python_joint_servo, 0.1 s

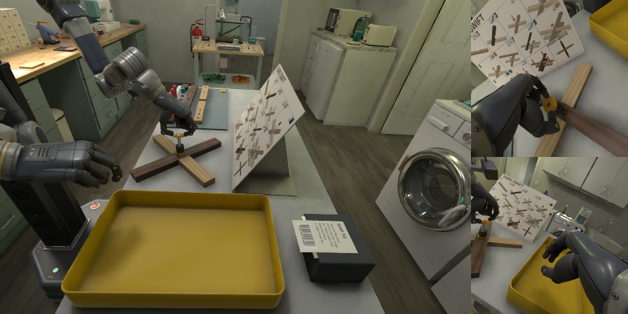R joints 18 11 45 108 58 -100 -51, 385 -355 953, 39 34 -86, 88 13 45, 12, tips 15 33 124, 24 60 126, 6 60 125, -10 40 66, -21 39 60. L joints -28 33 -22 81 -14 -87 53, 477 -87 891, 0 -7 -100, -100 -8 0, 17, tips 17 -24 106, 18 -68 108, 6 -44 67, -10 -41 60, -22 -40 55. Torso joints 602. Base. Camera 615 -716 1276, 6 81 -58, 100 -2 6
right.servo_j([0.314, 0.189, 0.793, 1.879, 1.013, -1.741, -0.881])
right.gripper.move(0.012)
right.move_thumb(0.015, 0.033, 0.124)
right.move_index(0.024, 0.060, 0.126)
right.move_middle(0.006, 0.060, 0.125)
right.move_ring(-0.010, 0.040, 0.066)
right.move_little(-0.021, 0.039, 0.060)
left.servo_j([-0.485, 0.569, -0.378, 1.418, -0.251, -1.516, 0.919])
left.gripper.move(0.017)
left.move_thumb(0.017, -0.024, 0.106)
left.move_index(0.018, -0.068, 0.108)
left.move_middle(0.006, -0.044, 0.067)
left.move_ring(-0.010, -0.041, 0.060)
left.move_little(-0.022, -0.040, 0.055)
torso.move(0.602)
base.move(0.000, 0.000, 0.000)

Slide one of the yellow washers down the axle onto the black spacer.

right.move_index(0.023, 0.060, 0.125)
right.move_ring(-0.010, 0.040, 0.067)
left.servo_j([-0.484, 0.566, -0.378, 1.416, -0.252, -1.511, 0.920])
left.gripper.move(0.014)
left.move_thumb(0.016, -0.025, 0.106)
left.move_index(0.018, -0.064, 0.107)
left.move_middle(0.006, -0.044, 0.066)
